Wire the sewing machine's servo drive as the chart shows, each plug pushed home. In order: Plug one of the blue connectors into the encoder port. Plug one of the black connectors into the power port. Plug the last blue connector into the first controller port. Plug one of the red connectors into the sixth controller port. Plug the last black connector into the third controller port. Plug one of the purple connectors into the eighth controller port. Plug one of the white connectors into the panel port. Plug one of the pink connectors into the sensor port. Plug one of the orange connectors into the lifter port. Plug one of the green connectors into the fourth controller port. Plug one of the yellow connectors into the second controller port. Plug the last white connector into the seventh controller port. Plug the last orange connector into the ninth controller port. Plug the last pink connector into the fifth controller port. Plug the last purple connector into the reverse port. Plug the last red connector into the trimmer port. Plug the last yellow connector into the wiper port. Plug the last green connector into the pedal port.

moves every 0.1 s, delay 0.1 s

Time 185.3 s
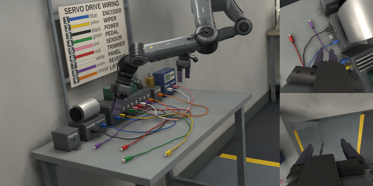C515 R553642819491600504555501584094e644566800 L457622625461591483460500592022e560554628

L481503470499483500500e476500504
L480505470499483500500e475498504
L480510469500482500500
L480515470500483500500
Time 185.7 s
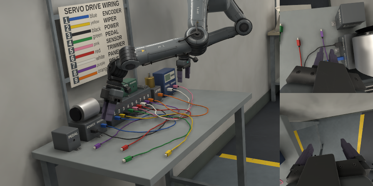C515 R553642819491600504555501584094e644566800 L449623611468591474437500578022e549555630

L483518474499486500500
L486519480499489501500
L491517487499492501500
L494513492500496500500
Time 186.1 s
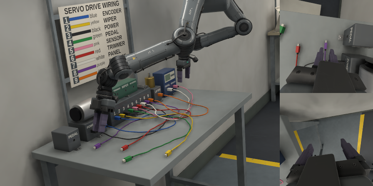C515 R553642819491600504555501584094e644566800 L442631599474591467421500561022e537554634

L496509495500499500500
L498504497
L499501499
hold
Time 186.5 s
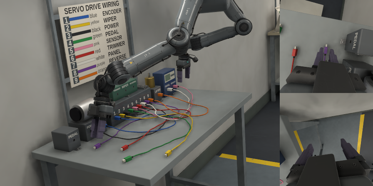C515 R553642819491600504555501584094e644566800 L440635596476591466419500558022e533553635

hold
hold
L501506500500499500500
L501512501500497500500
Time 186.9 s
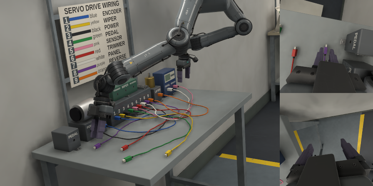C515 R553642819492600504555501584094e644566800 L440636596475591466419500558022e533553635

L500515501
L500515500500498500500
L500512500
L500508500
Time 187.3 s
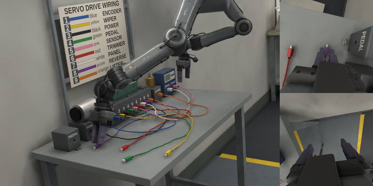C515 R553642819491600504555501584094e644566800 L440642596477591465417500555022e530554638

hold
L500501500
L500500500499500500478
hold
